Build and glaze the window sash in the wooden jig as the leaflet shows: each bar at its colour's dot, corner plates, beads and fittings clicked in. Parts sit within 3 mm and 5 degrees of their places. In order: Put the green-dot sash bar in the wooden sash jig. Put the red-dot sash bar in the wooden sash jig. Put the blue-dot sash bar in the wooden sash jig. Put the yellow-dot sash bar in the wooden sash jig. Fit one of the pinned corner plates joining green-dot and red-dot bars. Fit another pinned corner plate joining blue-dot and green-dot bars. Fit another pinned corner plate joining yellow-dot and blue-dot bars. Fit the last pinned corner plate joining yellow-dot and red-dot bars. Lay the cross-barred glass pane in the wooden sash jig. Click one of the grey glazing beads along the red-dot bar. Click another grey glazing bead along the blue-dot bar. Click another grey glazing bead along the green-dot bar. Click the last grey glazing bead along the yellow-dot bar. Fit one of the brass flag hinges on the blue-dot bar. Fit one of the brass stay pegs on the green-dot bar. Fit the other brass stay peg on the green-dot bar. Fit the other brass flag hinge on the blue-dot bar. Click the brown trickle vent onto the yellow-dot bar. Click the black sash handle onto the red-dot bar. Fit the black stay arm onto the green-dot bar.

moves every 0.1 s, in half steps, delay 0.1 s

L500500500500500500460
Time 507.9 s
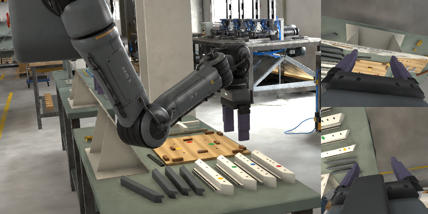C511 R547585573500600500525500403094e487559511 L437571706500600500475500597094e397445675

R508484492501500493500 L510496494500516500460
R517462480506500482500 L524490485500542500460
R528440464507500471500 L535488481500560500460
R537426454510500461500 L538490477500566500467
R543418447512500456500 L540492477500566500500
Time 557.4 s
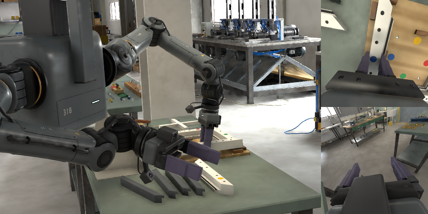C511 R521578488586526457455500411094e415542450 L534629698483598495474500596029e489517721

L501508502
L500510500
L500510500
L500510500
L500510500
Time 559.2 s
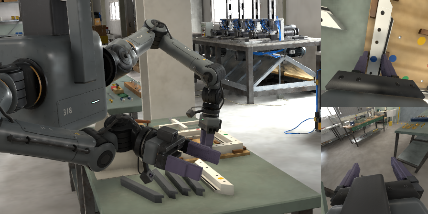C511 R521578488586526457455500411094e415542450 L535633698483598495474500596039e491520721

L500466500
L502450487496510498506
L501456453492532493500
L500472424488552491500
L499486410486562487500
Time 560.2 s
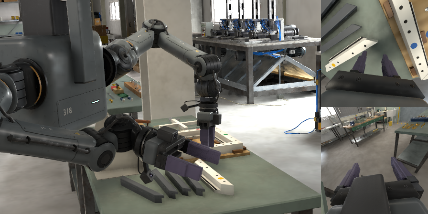C511 R521577488586526457455500411094e415542450 L534622666494599489549512586044e491519721

L500506408493564483500
L500508408493562483500
L500510412494560482500
L502512423497552483500
L499514443497538488500
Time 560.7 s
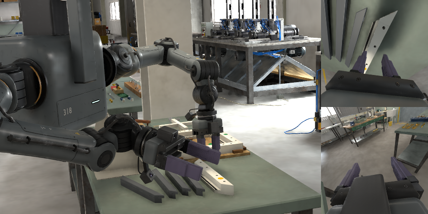C511 R521578488586526457455500411094e415542450 L534624640503599484592503539044e504543716

L501512465499524494500
L499506487501510497500
hold
L500500500
hold
L500508500
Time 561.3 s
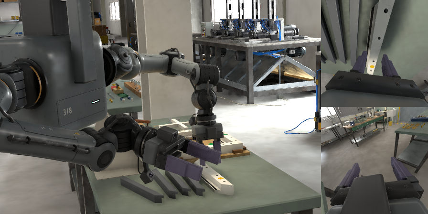C511 R521578488586526457455500411094e415542450 L534626635505599484596500529044e506548714

L500524500
L502538499
L502538499
L500532500499500498500
L500522500
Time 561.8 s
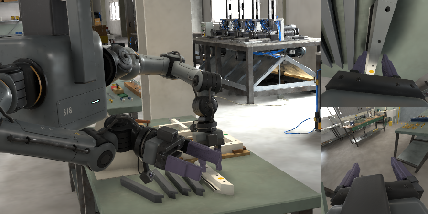C511 R521578488586526457455500411094e415542450 L534634635505599484596500529044e506552713

L500512500
L500504500
hold
hold
L500500500500500500460
L500500500500500500460
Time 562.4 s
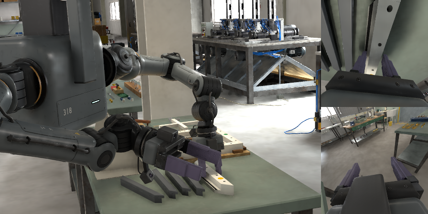C511 R521578488586526457455500411094e415542450 L534636635505598483596500529044e506552713

L500500500500500500460
L500500500500500500460
hold
hold
L500490500
L500466500
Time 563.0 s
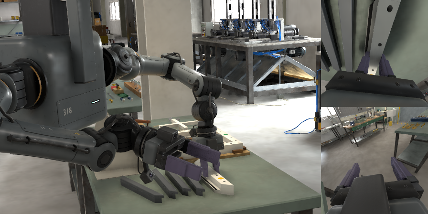C511 R521578488586526457455500411094e415542450 L534636635505598483596500529030e506552713

L503446501
L503446501
L500462500
L500482500
hold
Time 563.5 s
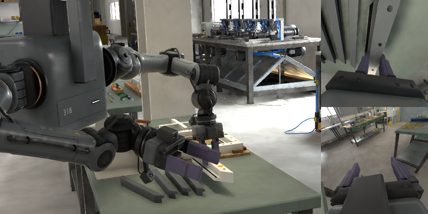C511 R521578488586526457455500411094e415542450 L534625635505598483596500529029e506548714

hold
L505486525503520498500
L509472552507540496500
L512470572508552493500
L511474579508560493500
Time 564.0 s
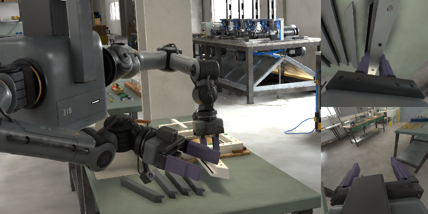C511 R521577488586526457455500411094e415542450 L535622640504599485599498514029e504542716

L507478579509564495500
L504482579510564494500
L498486577509564495500e457436506
L496488576510564497500
L492488574510564497500
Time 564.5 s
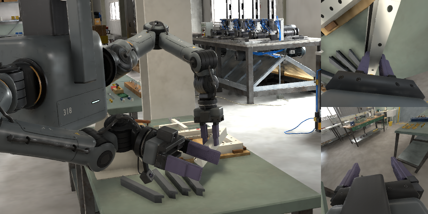C511 R521578488586526457455500410094e415542450 L537617662502600491589494455029e492520720

L488490572508566498500
L483492570508566498500
L479492568509566499500
L475494565508566502500
L473496564506564503500
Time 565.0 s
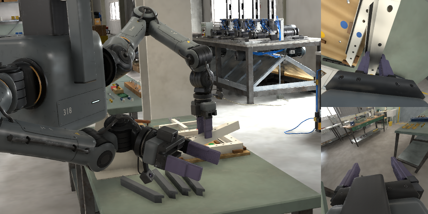C511 R521578488586526457455500410094e415542450 L533614681501600498545498411029e481506720

L469496562505564501500
L463496560506566503500
L460498558507566505500
L457500557507566505500
L453500555506566506500
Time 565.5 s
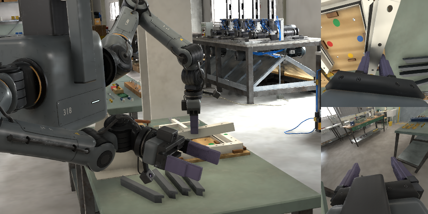C511 R521578488586526457455500410094e415542450 L524614698499600505484504401029e473495716

L449502552504564507500
L444504551505564509500
L441506550505566509500
L437510548505566509500
L434512545506564510500
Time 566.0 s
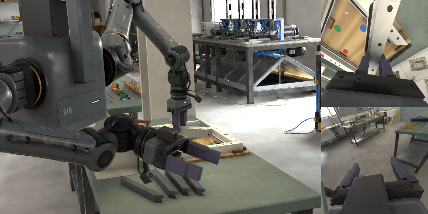C511 R521578488586526457455500410094e415542450 L510615713497599511429506430029e466487712

L435518540506558510500e485492495
L441524534503552510500
L463526519501532506500
L484522509502512503500
L498512501
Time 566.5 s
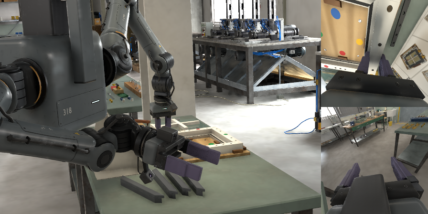C511 R521578488586526457455500411094e415542450 L494622723496599517404500473029e464486711

hold
hold
L500500500
L500504500499502498500
L500508500
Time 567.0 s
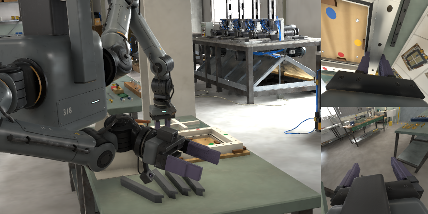C511 R521578488586526457455500411094e415542450 L494623723496598517404500473029e465486712

L500510500
L500510500
L500510500
L500510500
L501510502
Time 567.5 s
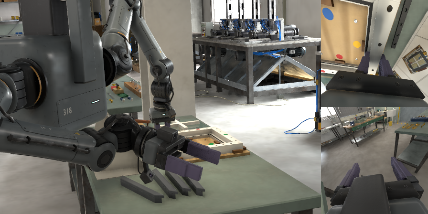C511 R521578488586526457455500411094e415542450 L494627723496599517403501474029e466489714

L501508502500502500500
L500508500
L500510500500500500500
L500510500
L500510500
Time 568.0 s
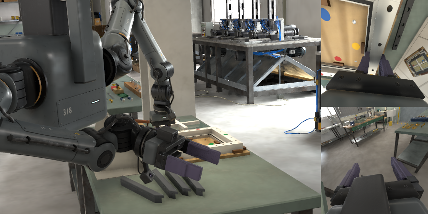C511 R521578488586526457455500411094e415542450 L494630723496599517403501475029e468491715

L500510500
L500510500
L500510500
L500510500
L500510500
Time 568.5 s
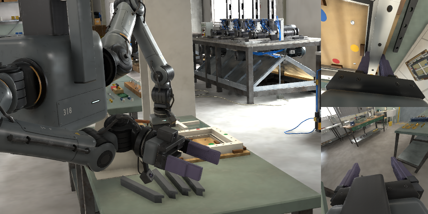C511 R521578488586526457455500411094e415542450 L494633723496599517403501474029e469493716

L500510500
L500498500500500500500
hold
hold
hold
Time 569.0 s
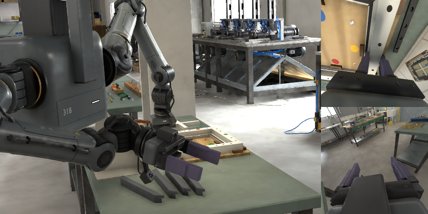C511 R521578488586526457455500411094e415542450 L494633723496598517403500474029e470494716

hold
hold
L500500500500500500510
L500500500499500498509
hold
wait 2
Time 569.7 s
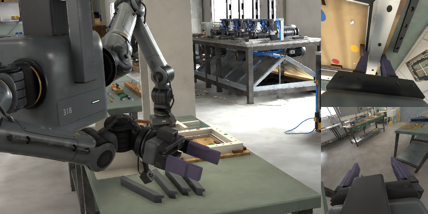C511 R521578488586526457455500411094e415542450 L494633723496599517403501474038e470494716

hold
L500498500
L500476500
L498452504500498500500
L486452536498478497500
L474468571496452493493
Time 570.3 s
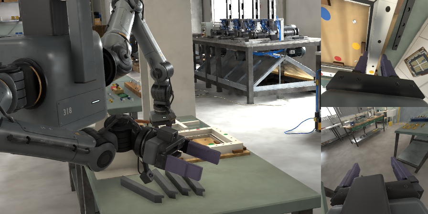C511 R521577488586526457455500411094e415542450 L494628723497599517404501474038e467489714

L468480592494438490500e452498500
L465490596494434490500e452510509
L464496594495434491500e462520515
L465498596495434491500
L465500596496434493500
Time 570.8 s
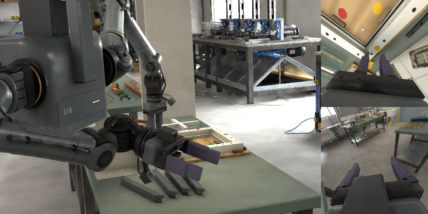C511 R521578488586526457455500410094e415542450 L485623747497599510432505427031e455489714

L465504596496434493500
L465506596494434494500
L465508596495434496500
L467510591495438496500e491560528
L471512582496444498500e494562526
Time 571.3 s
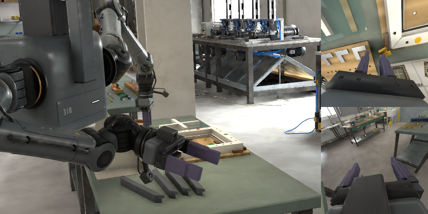C511 R521578488586526457455500410094e415542450 L475624776499600502496502400031e450504722

L478514561497458499500
L486514540497472499500
L493508520500486500500
hold
L500500500500500500500
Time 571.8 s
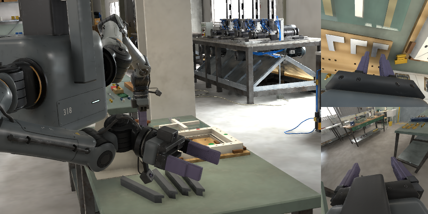C511 R521578488586526457455500410094e415542450 L471627788500600499525499403031e451513726

hold
hold
L500520500
L497536499
L498540497
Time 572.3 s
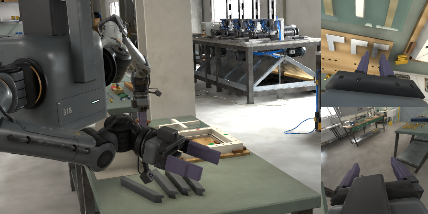C511 R521578488586526457455500411094e415542450 L471630788500600499525499403031e452516727

L497534499
L501526502
L501516502
hold
hold
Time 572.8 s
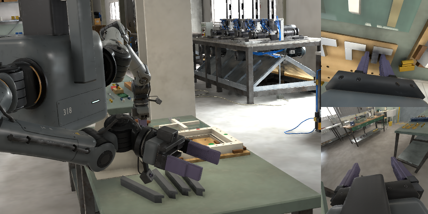C511 R521578488586526457455500411094e415542450 L471637788500600499525499403031e452520728

hold
L500500500500500500469
hold
hold
hold
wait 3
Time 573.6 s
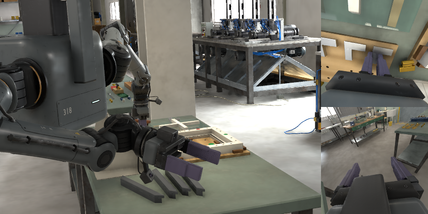C511 R521578488586526457455500411094e415542450 L471637788500600499525499403017e452520728

hold
L500486500
L500460500
L498446501
L500452500
L502468499500500500500
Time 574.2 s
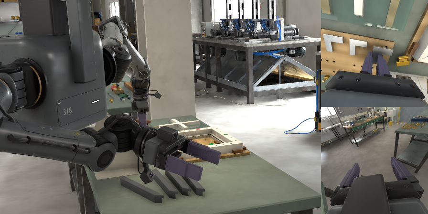C511 R521578488586526457455500411094e416542450 L470627788500600500525500403017e451513726

hold
L500498500
hold
hold
L527490494
L557482488
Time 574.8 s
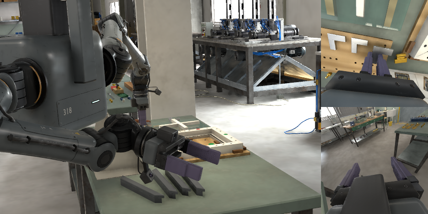C511 R521578488586526457455500411094e415542450 L471626788500600500525500403017e451512725

L585480483e530492499
L599482480
L604486479
L605490478
L607492477
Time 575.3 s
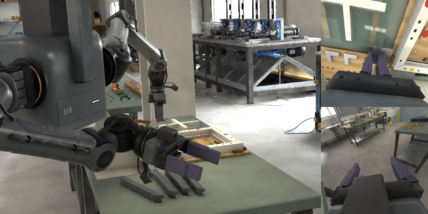C511 R521578488586526457455500411094e416541450 L493621783500600500525500403017e461510725

L605494478
L605494478
L607496477
L607500477e566536494
L605504478e567544492
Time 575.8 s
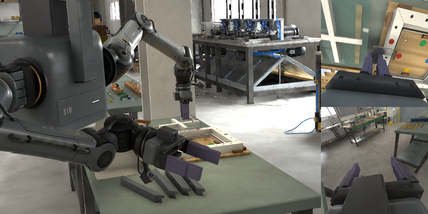C511 R521578488586526457455500411094e416541450 L522619777500600500525500403017e477514724

L595508480
L578512483
L545520490
L517522497
L504514500
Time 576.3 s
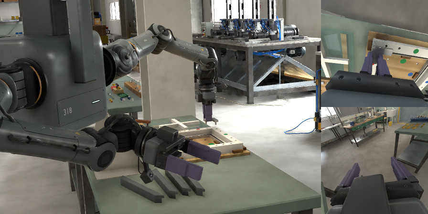C511 R522577488586526457455500411094e416542450 L545623772500600499525499403017e494526721

hold
hold
hold
hold
L499504503
L501508502
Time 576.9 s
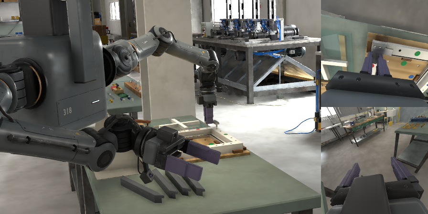C511 R521578488586526457455500411094e415542450 L545624772500600500525500403017e494527721

L500512500
L500512500
L500510500502500499500
L500510500
L499510498
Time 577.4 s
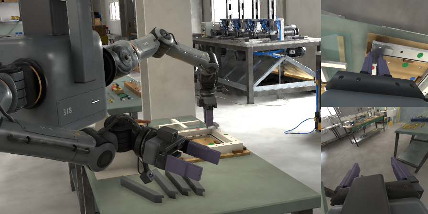C511 R521578488586526457455500411094e415542450 L545627772500600500525500403017e495528721

L499510498
L502510499
L501512497
L500512496
L499516494
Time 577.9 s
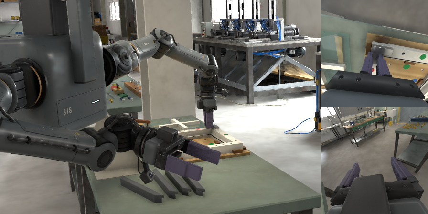C511 R521578488586526457455500411094e415542450 L545629772501600500526500403017e494529721

L498520492
L498524489
L498528489
L499532487
L499536487
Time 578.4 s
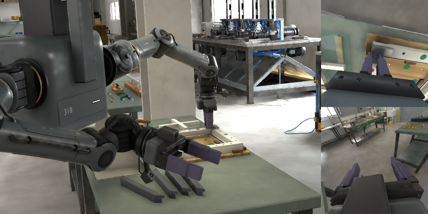C511 R522578489586526457455500411094e416542450 L545629772500600500525500403017e494529721

L498542485
L498544485500500500500
L497506495
hold
hold
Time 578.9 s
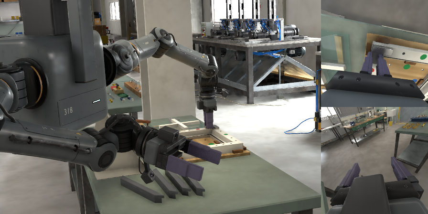C511 R522578489586526457455500411094e416542450 L545629772500600500526500403017e494529721

L501506497
hold
hold
L499500498
hold
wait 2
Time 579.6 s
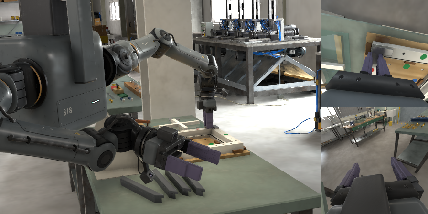C511 R521578488586526457455500411094e415542450 L545629771500600500526500403017e494529721

hold
hold
hold
hold
L500500500500500500510
L500500500500500500509
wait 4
L500496500
L500478500
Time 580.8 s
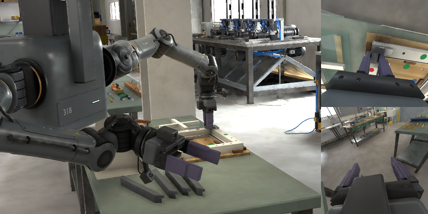C511 R521578488586526457455500411094e415542450 L545629771500600500526500403026e494529721

L493462504500494500506
L460464519500474500500
L425478530500452500500
L407488535500442500500
L405496536498442501500
